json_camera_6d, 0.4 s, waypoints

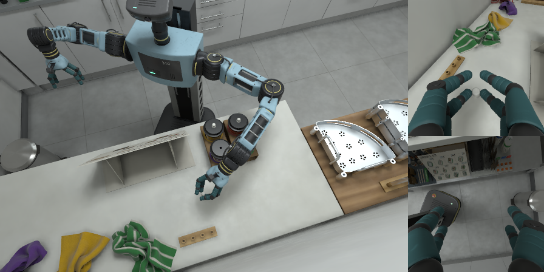R -631 -253 1117, 6 64 76, -99 14 -4, 103, tips 19 -60 131, 19 60 132, -19 60 131, -19 -60 131. L -6 225 938, -59 73 35, -65 -68 33, 11, tips 19 14 131, 19 -14 131, -19 -15 132, -19 15 131. Base. Camera 1087, -2 -41 -91
{"right": {"position": [-0.631, -0.253, 1.117], "rotation": [0.128, 0.755, -0.643, -0.990, 0.138, -0.035], "gripper": 0.103, "thumb": [0.019, -0.060, 0.131], "index": [0.019, 0.060, 0.132], "middle": [-0.019, 0.060, 0.131], "ring": [-0.019, -0.060, 0.131]}, "left": {"position": [-0.006, 0.225, 0.938], "rotation": [-0.478, 0.030, -0.878, -0.650, -0.684, 0.331], "gripper": 0.011, "thumb": [0.019, 0.014, 0.131], "index": [0.019, -0.014, 0.131], "middle": [-0.019, -0.015, 0.132], "ring": [-0.019, 0.015, 0.131]}, "base": [0.000, 0.000, 0.000]}

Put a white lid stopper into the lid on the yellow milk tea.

{"right": {"position": [-0.631, -0.253, 1.117], "rotation": [0.128, 0.754, -0.644, -0.990, 0.137, -0.036], "gripper": 0.104, "thumb": [0.019, -0.060, 0.131], "index": [0.019, 0.060, 0.131], "middle": [-0.019, 0.060, 0.131], "ring": [-0.019, -0.059, 0.131]}, "left": {"position": [0.077, 0.051, 0.968], "rotation": [-0.588, -0.120, -0.800, -0.359, -0.848, 0.391], "gripper": 0.011, "thumb": [0.019, 0.014, 0.131], "index": [0.019, -0.014, 0.132], "middle": [-0.019, -0.014, 0.131], "ring": [-0.019, 0.014, 0.131]}, "base": [0.000, 0.000, 0.000]}
